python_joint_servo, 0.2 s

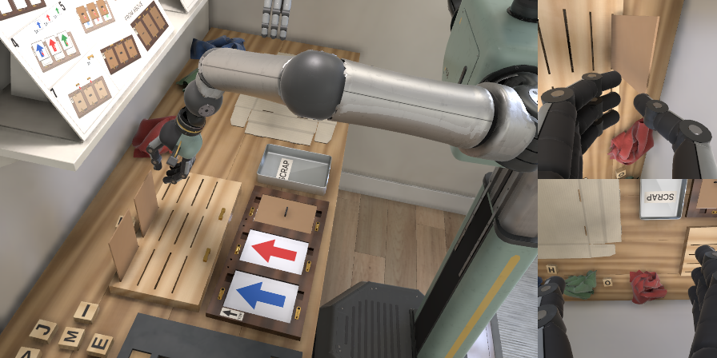R joints 142 36 -134 100 -75 37 53, 530 -280 408, 0 0 -100, 0 100 0, 126, tips 0 -75 145, 23 74 147, 0 74 147, -23 74 147. L joints 104 16 -124 76 -51 -1 -29, 719 111 196, 41 -2 -91, 91 -4 41, 13, tips 0 16 145, 23 -15 147, 0 -15 147, -23 -15 146. Torso joints 790. Base. Camera 414 912 963, 6 -73 -68, -99 -15 8
right.servo_j([2.478, 0.634, -2.341, 1.745, -1.312, 0.652, 0.917])
right.gripper.move(0.126)
right.move_thumb(0.000, -0.075, 0.145)
right.move_index(0.023, 0.074, 0.147)
right.move_middle(0.000, 0.074, 0.147)
right.move_ring(-0.023, 0.074, 0.147)
left.servo_j([1.815, 0.274, -2.164, 1.334, -0.890, -0.018, -0.511])
left.gripper.move(0.013)
left.move_thumb(0.000, 0.016, 0.145)
left.move_index(0.023, -0.015, 0.147)
left.move_middle(0.000, -0.015, 0.147)
left.move_ring(-0.023, -0.015, 0.146)
torso.move(0.790)
base.move(0.000, 0.000, 0.000)

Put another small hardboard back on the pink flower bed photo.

right.servo_j([2.482, 0.634, -2.341, 1.746, -1.315, 0.655, 0.916])
left.servo_j([1.746, 0.228, -2.144, 1.155, -0.880, 0.010, -0.615])
torso.move(0.789)
